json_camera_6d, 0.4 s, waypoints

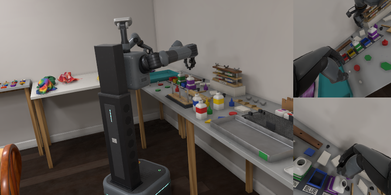R 367 -265 2403, 10 95 28, 96 -17 22, 16, tips 17 31 124, 25 63 125, 6 65 125, -14 43 56. L 19 -355 2513, 9 95 29, -94 18 -29, 31, tips 17 -23 124, 26 -71 125, 6 -70 124, -13 -40 67. Base. Camera 669, -10 -95 -29
{"right": {"position": [0.367, -0.265, 2.403], "rotation": [-0.253, -0.252, 0.934, 0.962, -0.166, 0.215], "gripper": 0.016, "thumb": [0.017, 0.031, 0.124], "index": [0.025, 0.063, 0.125], "middle": [0.006, 0.065, 0.125], "ring": [-0.014, 0.043, 0.056]}, "left": {"position": [0.019, -0.355, 2.513], "rotation": [0.330, 0.245, -0.912, -0.939, 0.182, -0.291], "gripper": 0.031, "thumb": [0.017, -0.023, 0.124], "index": [0.026, -0.071, 0.125], "middle": [0.006, -0.070, 0.124], "ring": [-0.013, -0.040, 0.067]}, "base": [0.000, 0.000, 0.000]}

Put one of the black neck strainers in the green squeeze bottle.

{"right": {"position": [0.312, -0.270, 2.487], "rotation": [-0.326, -0.244, 0.913, 0.941, -0.181, 0.288], "gripper": 0.002, "thumb": [0.018, 0.042, 0.121], "index": [0.025, 0.060, 0.124], "middle": [0.006, 0.058, 0.122], "ring": [-0.013, 0.042, 0.056]}, "left": {"position": [0.019, -0.355, 2.513], "rotation": [0.330, 0.246, -0.911, -0.939, 0.182, -0.291], "gripper": 0.031, "thumb": [0.017, -0.023, 0.124], "index": [0.026, -0.071, 0.125], "middle": [0.006, -0.071, 0.124], "ring": [-0.013, -0.040, 0.067]}, "base": [0.000, 0.000, 0.000]}
